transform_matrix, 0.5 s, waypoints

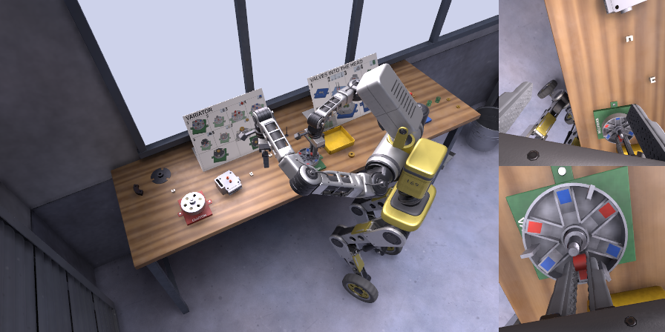R 402 19 66, 0 0 -100, 88 -48 0, 13. L 471 308 285, 0 0 -100, 61 -80 0, 110. Base. Camera -127 1060 1371, 44 -47 -77, -80 -59 -9
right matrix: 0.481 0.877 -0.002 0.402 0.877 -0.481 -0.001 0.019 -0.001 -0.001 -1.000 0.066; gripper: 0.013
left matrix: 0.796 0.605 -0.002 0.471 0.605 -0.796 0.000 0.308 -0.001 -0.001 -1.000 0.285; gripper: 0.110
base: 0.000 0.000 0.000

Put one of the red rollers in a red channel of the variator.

right matrix: 0.481 0.876 -0.001 0.402 0.876 -0.481 0.000 0.019 0.000 -0.001 -1.000 0.059; gripper: 0.000
